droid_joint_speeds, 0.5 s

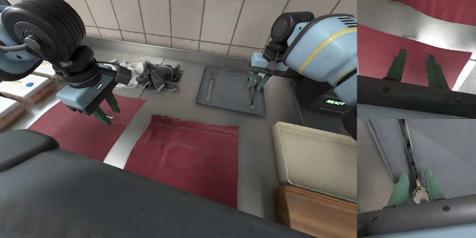R joints 119 8 -86 37 88 -92 27, 689 -152 37, 0 1 -100, -2 100 1, 29. L joints 139 67 -94 137 -74 94 -19, 348 267 104, 0 0 -100, -100 0 0, 35. Torso joints 380. Base. Head 17 54. Camera 193 22 392, 56 17 -81, 30 -95 0

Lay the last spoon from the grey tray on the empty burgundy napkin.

[-0.04, -0.02, 0.00, -0.04, -0.02, 0.04, -0.02, 0.74, 0.00, 0.00, 0.00, 0.00, 0.00, 0.00, 0.00, 0.68, 0.000, 0.000, 0.000, 0.000, 0.00, 0.00]
